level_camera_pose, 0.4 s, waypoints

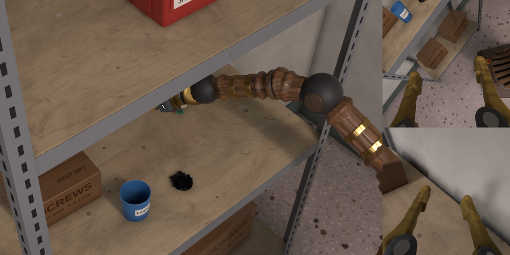R -85 1167 1156, -88 43 18, 23 6 97, 60. L 185 1171 503, -17 68 71, 98 18 7, 100. Camera 1953, 4 74 68, 100 -6 0
R479792539412543518523506597060 L546793376483568571598518507100

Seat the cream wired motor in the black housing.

R508803563420560491487497599060 L546793376482568571598518507100
